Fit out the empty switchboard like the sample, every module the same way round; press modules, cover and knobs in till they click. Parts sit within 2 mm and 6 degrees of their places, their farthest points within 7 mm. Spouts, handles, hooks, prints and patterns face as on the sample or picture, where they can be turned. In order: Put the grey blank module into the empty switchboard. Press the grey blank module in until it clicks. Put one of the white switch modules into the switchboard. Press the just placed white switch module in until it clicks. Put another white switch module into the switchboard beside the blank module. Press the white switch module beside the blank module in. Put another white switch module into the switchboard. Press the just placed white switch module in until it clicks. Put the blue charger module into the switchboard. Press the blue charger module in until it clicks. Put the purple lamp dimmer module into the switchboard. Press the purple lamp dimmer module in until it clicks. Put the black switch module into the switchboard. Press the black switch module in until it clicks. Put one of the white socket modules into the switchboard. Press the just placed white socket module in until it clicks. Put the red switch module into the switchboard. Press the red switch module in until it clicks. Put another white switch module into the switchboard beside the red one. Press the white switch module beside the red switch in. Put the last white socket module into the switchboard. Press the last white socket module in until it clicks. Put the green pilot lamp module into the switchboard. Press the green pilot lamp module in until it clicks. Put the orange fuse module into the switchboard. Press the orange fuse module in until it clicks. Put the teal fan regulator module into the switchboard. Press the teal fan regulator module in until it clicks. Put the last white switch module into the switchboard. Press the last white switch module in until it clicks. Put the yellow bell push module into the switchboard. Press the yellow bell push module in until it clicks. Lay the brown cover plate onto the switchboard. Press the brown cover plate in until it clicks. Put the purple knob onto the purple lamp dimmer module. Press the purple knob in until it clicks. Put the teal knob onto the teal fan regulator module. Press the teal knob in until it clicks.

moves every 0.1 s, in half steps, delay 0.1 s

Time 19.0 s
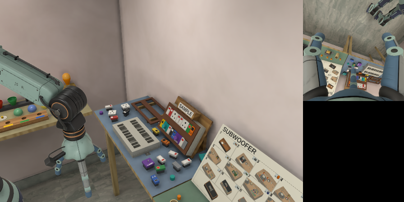C531 R444656397500600500462500593142t500418647i571541647m429541647e364567423

hold
B503501500
B512505500
B524510500
B535514500
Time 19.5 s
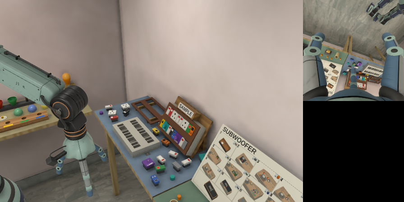C531 R445656398501600500462500593142t500418647i571541647m429541647e366567425

B545518500
B552521500
B556523500
B559524500
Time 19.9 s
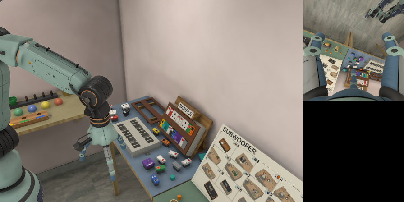C531 R461656414500600500462500593142t500418647i571541647m429541647e380567438

B560524500
B557523499
B550521499
B543518500
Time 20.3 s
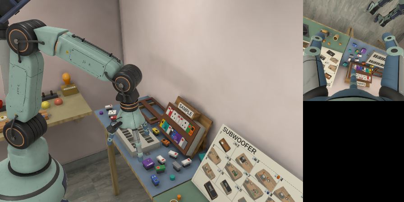C531 R481656433500600500462500593142t500418647i571541647m429541647e399567458

B534514500
B524509500
B512504500
hold
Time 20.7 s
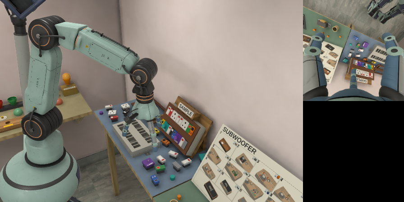C531 R492656444500600499462500593142t500418647i571541647m429541647e411567470

hold
hold
hold
hold
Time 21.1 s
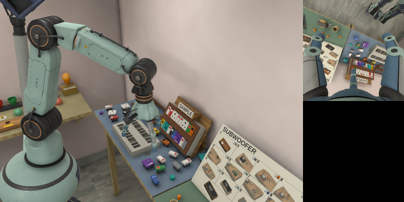C531 R491656443500600500462500593142t500418647i571541647m429541647e412567470

hold
hold
R500502500
R500512500e500512500
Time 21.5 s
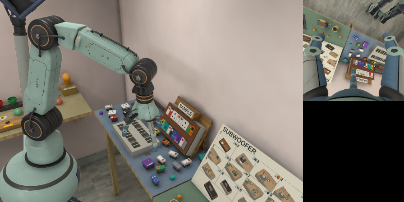C531 R491656443500600500462500593142t500418647i571541647m429541647e412567470

R497528499e500530500
R496542500e499546503
R497548499500500500500e501550502
R500548500e503548501
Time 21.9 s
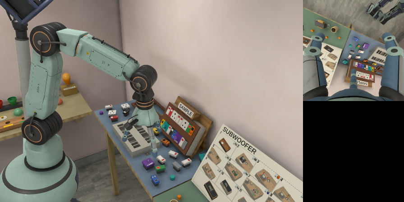C531 R491663443500600500462500593142t500418647i571541647m429541647e412572470

R503546501e501544502
R503538501e501542502
R500538500e501542502
R500538500e501540502
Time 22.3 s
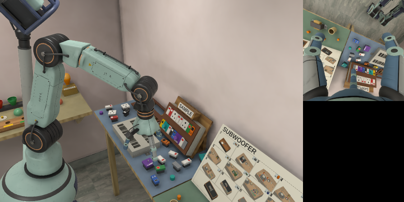C531 R491673443500600500462500593142t500418647i571541647m429541647e412582470

R503540501e501540502
R503534501e499538503
R500522500e497532503
hold
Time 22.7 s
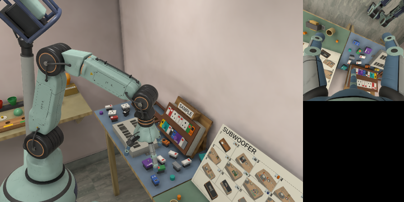C531 R491680443500600500462500593142t500418647i571541647m429541647e413591471

hold
hold
hold
hold
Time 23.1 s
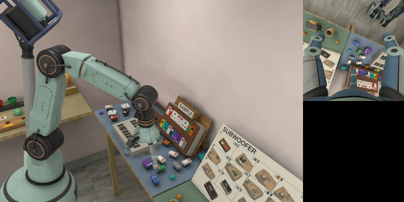C531 R491681443500600500462500593142t500418647i571541647m429541647e412593471

Rt500503499i496498500m504498500
Rt500502499i484491504m516491504
Rt500504500i476486506m524486506
Rt500507501i477486504m523486504
Rt500508501i476486501m524486501
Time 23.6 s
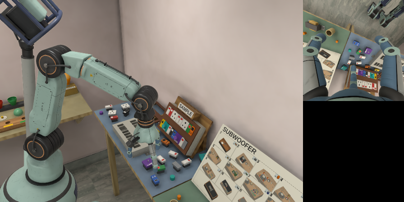C531 R491681443500600500462500593118t500422646i553531651m447531651e412593471

Rt500508501i477487499m523487499
Rt500508500i477487496m523487496
Rt500509499i479488495m521488495
hold
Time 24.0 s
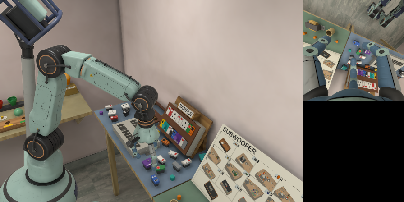C531 R491681443500600500462500593068t500433647i526515650m474515650e412593471

hold
Rt500501500
hold
R501500504
R510492515500498500500
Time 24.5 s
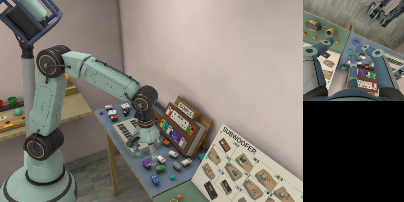C531 R491681443500600500462500593049t500438646i515509647m485509647e412593471

R521486530500496500500
R540488557500492500500
R556492581500488500500
R566498594500486500500
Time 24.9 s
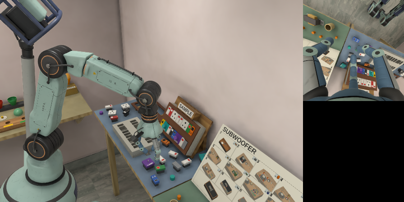C531 R498678452500600499458501591049t500438647i515509647m485509647e416594472

R567502598502484499500
R567514598502486499500
R562532591502488499500
R550566573501490497500
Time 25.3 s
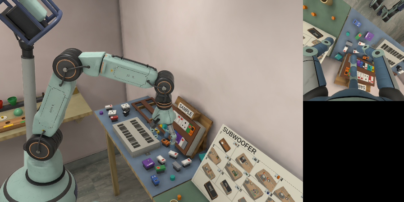C531 R510679471500600499450500587049t500438647i515509647m485509647e425598474

R539596554501492497500
R524612533502494499500
R514618520502496499500
R508616510
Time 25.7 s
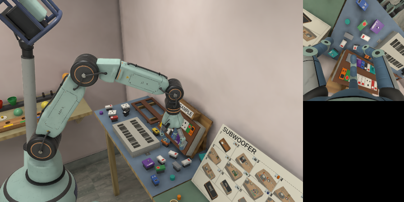C531 R519698483500600499444500583049t500438647i515509647m485509647e437606478

R504606505
R501584504
R501556502
R499526498
